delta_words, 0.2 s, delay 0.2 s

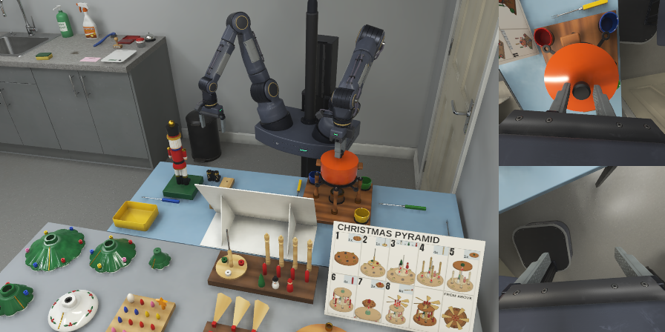R -239 1011 1780, 0 100 0, -86 0 50, 110. L 292 893 1335, 0 100 0, 53 0 85, 38. Base. Camera 1902, -4 58 82, 100 6 0

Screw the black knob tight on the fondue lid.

R right 0 L near 1 ccw 52 B500500500
